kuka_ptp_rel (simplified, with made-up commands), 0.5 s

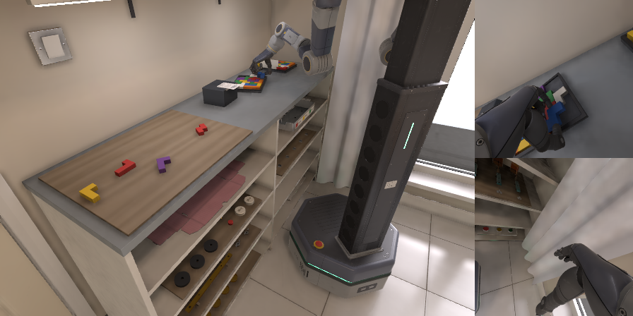R joints -24 17 143 51 25 -59 -136, 220 -331 625, -1 0 -100, 100 1 -1, 96, tips 15 -12 123, 21 106 124, 4 106 125, -13 107 122, -28 104 102. L joints -16 21 20 79 -38 -81 60, 518 292 906, -2 -2 -100, -44 -90 2, 21, tips 17 -22 107, 17 -71 108, 6 -45 62, -10 -43 56, -22 -41 51. Torso joints 717. Base. Camera -799 711 1327, 81 -17 -56, -23 -97 -4

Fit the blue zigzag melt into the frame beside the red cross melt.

L: PTP_REL {A1 -0.09, A2 -0.18, A3 -0.11, A4 -0.37, A5 0.01, A6 1.04, A7 0.56}
L: GRIP(6.3)
